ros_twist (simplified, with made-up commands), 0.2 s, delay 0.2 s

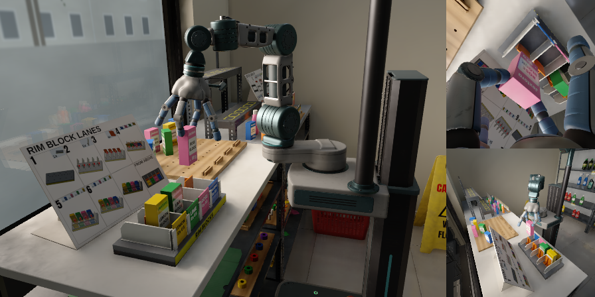R 448 284 1128, 17 5 -98, 3 100 6, 52, tips 0 -35 156, 99 0 156, 0 36 157, -98 0 156. Base. Camera 5 1202 1395, 32 -89 -31, -94 -33 -4

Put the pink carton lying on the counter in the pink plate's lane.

twist: {linear: {x: -0.018, y: 0.103, z: -0.093}, angular: {x: 0.00, y: 0.00, z: 0.00}}
gripper: {position: 0.037}
thumb: {thumb_x: 0.000, thumb_y: 0.000, thumb_z: 0.000}
index: {index_x: 0.000, index_y: 0.000, index_z: 0.000}
middle: {middle_x: 0.000, middle_y: 0.000, middle_z: 0.000}
ring: {ring_x: 0.000, ring_y: 0.000, ring_z: 0.000}
cmd_vel: {linear: {x: 0.000, y: 0.000}, angular: {z: 0.00}}
